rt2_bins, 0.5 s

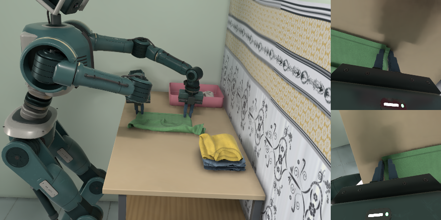R 350 210 16, 9 37 -92, 99 -7 7, 14. L 579 189 14, -6 9 -99, 100 -4 -6, 14. Base. Camera 340 -1358 646, 8 93 -37, 100 -6 6

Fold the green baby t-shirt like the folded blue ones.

0 133 128 128 128 128 128 240 123 128 128 128 128 128 241 128 128 128
